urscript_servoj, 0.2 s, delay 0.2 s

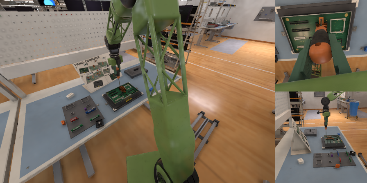R joints -19 24 102 0 54 159, 740 237 211, 0 0 -100, 66 -75 0, 31. Torso joints 549. Base. Camera 23 181 618, 74 -12 -66, -16 -99 0
servoj([-0.3371, 0.4131, 1.7795, -0.0062, 0.9489, 2.7664])
rq_move(179)
set_torso([0.549])
set_base([0.000, 0.000, 0.0000])

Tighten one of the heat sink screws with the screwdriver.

servoj([-0.3359, 0.4101, 1.7829, 0.0002, 0.9453, 2.1159])
rq_move(202)
set_base([0.000, 0.000, -0.0001])
